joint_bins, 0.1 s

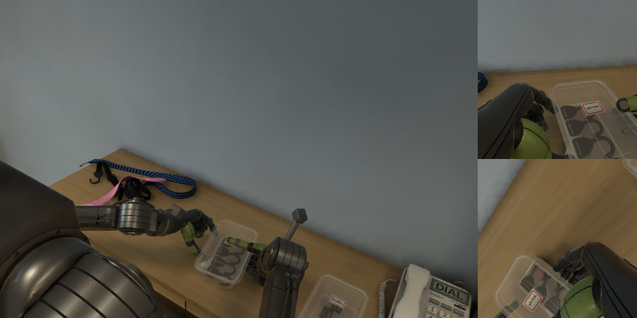R joints 14 29 -13 104 52 -74 101, 494 -153 859, 18 91 -37, 45 -41 -79, 78, tips 15 -12 123, 21 85 128, 4 77 125, -13 75 123, -28 104 102. L joints 32 19 -64 105 -2 -62 97, 481 -53 844, 21 -56 -80, -97 -22 -11, 41, tips 13 -8 124, 15 -86 125, 7 -43 73, -10 -41 64, -22 -39 58. Torso joints 436. Camera -91 -451 1535, 74 42 -53, 53 -85 6

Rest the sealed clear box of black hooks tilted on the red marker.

128 128 128 128 128 128 128 206 128 128 128 128 128 128 128 128 128 128 129 128 128 128 128 128 128 128 128 128 128 128 108 128 128 128 128 128 128 128 128 128 128 128 128 128 128 128 128
